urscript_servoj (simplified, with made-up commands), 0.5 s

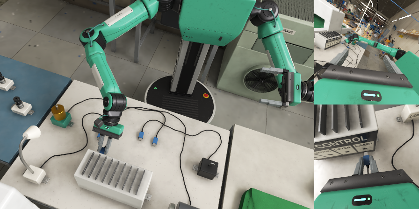R joints 61 50 -63 84 -137 64 49, 774 -403 61, 61 -13 -78, -21 -98 0, 19. L joints 49 30 -13 98 -61 80 -21, 586 150 374, -6 -100 -8, -94 3 35, 110. Torso joints 588. Camera 1196 -248 993, -59 4 -80, -9 99 11
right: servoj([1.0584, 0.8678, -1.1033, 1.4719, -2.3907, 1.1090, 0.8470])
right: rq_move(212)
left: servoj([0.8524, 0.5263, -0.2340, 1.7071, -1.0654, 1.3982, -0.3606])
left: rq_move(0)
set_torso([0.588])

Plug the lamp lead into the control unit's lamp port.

right: servoj([1.0687, 0.8453, -1.1027, 1.4293, -2.3903, 1.1033, 0.8346])
right: rq_move(255)
